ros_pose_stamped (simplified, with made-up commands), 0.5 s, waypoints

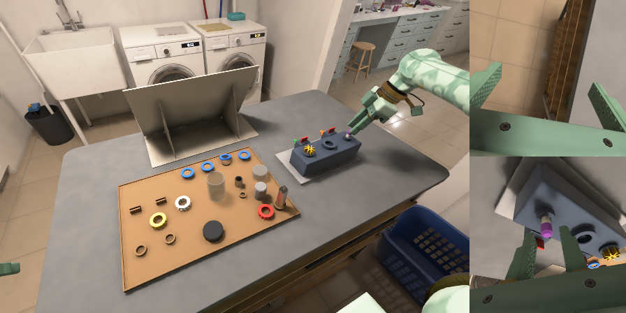R 497 -615 126, 25 28 -93, -77 64 -1, 30. L 476 363 80, 42 0 -91, 0 -100 0, 110. Base. Head -25 44. Camera 162 -35 526, 65 -30 -70, -42 -91 0
right_pose: {position: {x: 0.4967, y: -0.6145, z: 0.1256}, orientation: {x: -0.416, y: 0.889, z: 0.077, w: 0.174}}
right_gripper: {position: 0.0301}
left_pose: {position: {x: 0.4757, y: 0.3627, z: 0.0798}, orientation: {x: -0.976, y: 0.000, z: -0.217, w: 0.000}}
left_gripper: {position: 0.1100}
base: {forward: 0.0000, left: 0.0000, turn_left: 0.000}
head: {pan: -0.437, tilt: 0.769}

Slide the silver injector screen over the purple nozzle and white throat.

right_pose: {position: {x: 0.5029, y: -0.5208, z: 0.1552}, orientation: {x: -0.588, y: 0.794, z: 0.065, w: 0.141}}
right_gripper: {position: 0.0398}
left_pose: {position: {x: 0.4755, y: 0.3630, z: 0.0798}, orientation: {x: -0.976, y: 0.000, z: -0.217, w: 0.000}}
base: {forward: 0.0000, left: 0.0001, turn_left: 0.000}
